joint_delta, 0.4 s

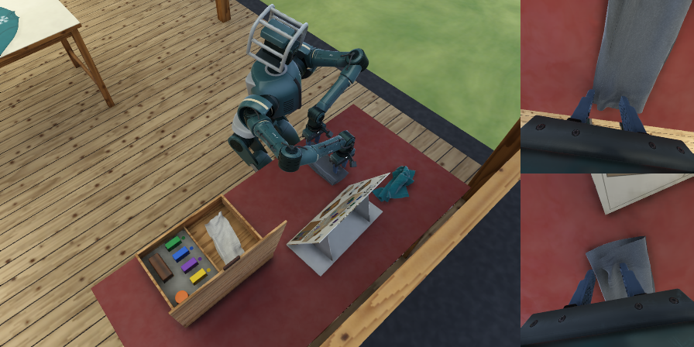R joints 104 35 -111 104 98 -74 -90, 446 -135 35, 1 1 -100, -41 -91 -1, 45. L joints 113 -3 -111 114 -75 62 85, 271 -63 34, 0 0 -100, -40 -92 0, 45. Torso joints 288. Base. Camera 678 -1184 1485, -31 48 -82, 86 50 -3

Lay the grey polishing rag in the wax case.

R489502495500488509506500 L489491488490488491501500 B500500500
